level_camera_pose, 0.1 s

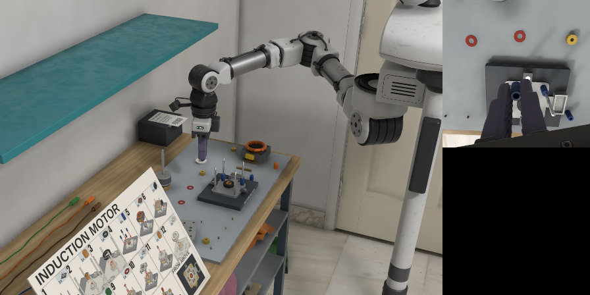R -35 778 1473, -1 100 0, 12 0 99, 11. Base. Camera 1733, 1 46 89, 100 -2 0
R491695618499600500512500599011 B500500500

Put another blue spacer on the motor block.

R498694613499600499532501595008
